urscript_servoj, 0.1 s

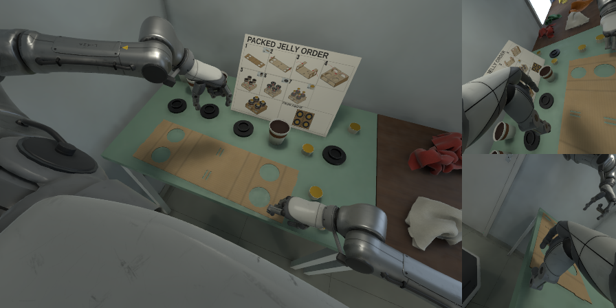R joints 30 51 -78 131 49 -30 -13, 341 -18 27, -1 31 -95, -5 95 31, 30, tips 14 18 124, 16 82 124, 7 47 80, -11 44 71. L joints 31 88 -41 135 75 -45 11, 506 307 217, 1 0 -100, -67 74 0, 52, tips 11 -3 134, 16 -96 135, 7 -47 80, -11 -43 72. Torso joints 782. Base. Head 28 57. Camera 116 34 667, 48 26 -84, 47 -88 0
servoj([0.5315, 0.8902, -1.3539, 2.2948, 0.8622, -0.5308, -0.2313]) # right
rq_move(181) # right
set_thumb([0.014, 0.018, 0.124]) # right
set_index([0.016, 0.082, 0.124]) # right
set_middle([0.007, 0.047, 0.080]) # right
set_ring([-0.011, 0.044, 0.071]) # right
servoj([0.5343, 1.5342, -0.7188, 2.3571, 1.3011, -0.7786, 0.1882]) # left
rq_move(127) # left
set_thumb([0.011, -0.003, 0.134]) # left
set_index([0.016, -0.096, 0.135]) # left
set_middle([0.007, -0.047, 0.080]) # left
set_ring([-0.011, -0.043, 0.072]) # left
set_torso([0.782])
set_base([0.000, 0.000, 0.0000])
set_head([0.4936, 0.9953])

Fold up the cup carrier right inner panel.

servoj([0.5320, 0.8897, -1.3535, 2.2950, 0.8621, -0.5323, -0.2301]) # right
rq_move(184) # right
set_thumb([0.014, 0.018, 0.123]) # right
set_index([0.016, 0.083, 0.123]) # right
set_middle([0.007, 0.047, 0.081]) # right
set_ring([-0.011, 0.043, 0.072]) # right
servoj([0.4950, 1.5373, -0.7575, 2.3175, 1.4425, -0.7144, -0.1135]) # left
rq_move(145) # left
set_thumb([0.012, -0.009, 0.132]) # left
set_index([0.016, -0.091, 0.131]) # left
set_base([0.000, 0.000, 0.0001])
